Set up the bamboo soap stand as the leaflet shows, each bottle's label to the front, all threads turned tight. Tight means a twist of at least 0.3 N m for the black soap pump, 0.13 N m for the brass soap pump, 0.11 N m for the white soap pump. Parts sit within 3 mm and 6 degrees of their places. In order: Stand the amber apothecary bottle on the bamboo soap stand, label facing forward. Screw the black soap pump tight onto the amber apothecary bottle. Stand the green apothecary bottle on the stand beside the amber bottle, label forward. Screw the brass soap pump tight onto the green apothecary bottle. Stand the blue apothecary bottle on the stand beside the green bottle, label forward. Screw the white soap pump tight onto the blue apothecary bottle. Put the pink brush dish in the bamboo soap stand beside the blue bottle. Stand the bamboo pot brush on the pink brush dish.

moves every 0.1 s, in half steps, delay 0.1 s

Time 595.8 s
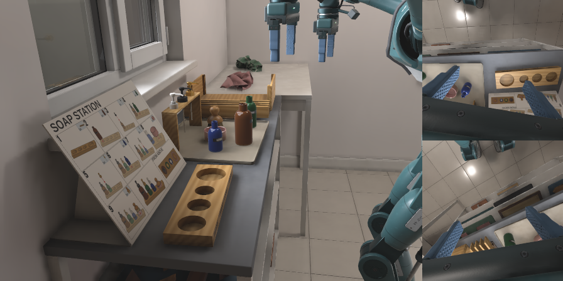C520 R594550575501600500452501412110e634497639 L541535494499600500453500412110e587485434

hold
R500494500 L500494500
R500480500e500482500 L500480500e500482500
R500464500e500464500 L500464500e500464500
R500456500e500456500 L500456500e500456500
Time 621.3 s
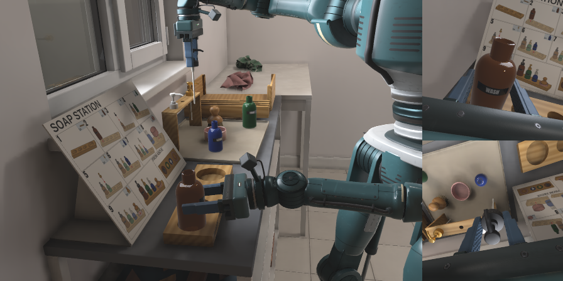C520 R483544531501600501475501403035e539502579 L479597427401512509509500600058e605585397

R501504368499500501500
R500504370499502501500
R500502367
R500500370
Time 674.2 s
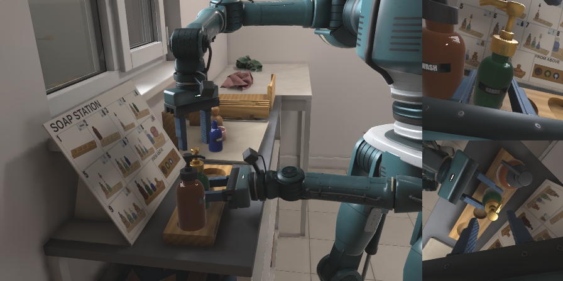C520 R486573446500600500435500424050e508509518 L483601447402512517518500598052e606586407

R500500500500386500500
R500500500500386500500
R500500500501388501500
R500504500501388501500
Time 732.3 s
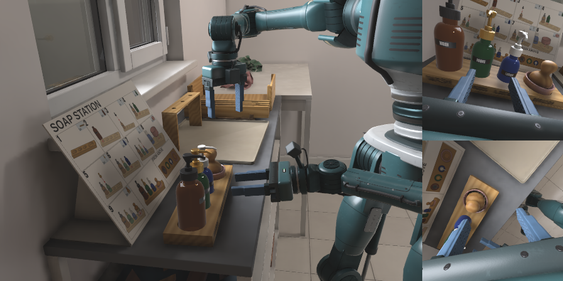C520 R505571495500600500583500556080e527518568 L506600449402512517518500598058e617586391

hold
hold
hold
hold
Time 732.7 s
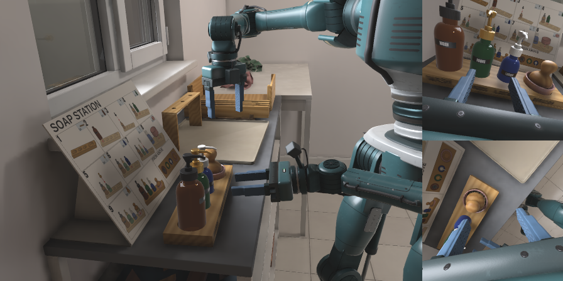C520 R505571495500600500583500556080e527518568 L506600449402512517518500598058e617586391

hold
hold
hold
hold
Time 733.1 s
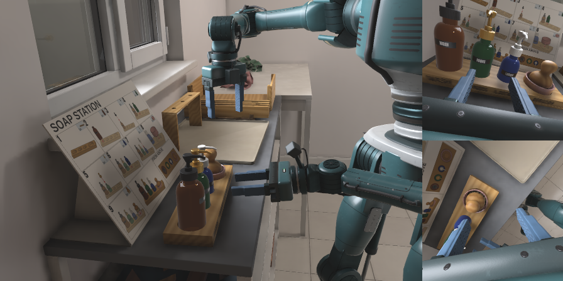C520 R505571495500600500583500556080e527518568 L506600449402512517518500598058e617586391

done
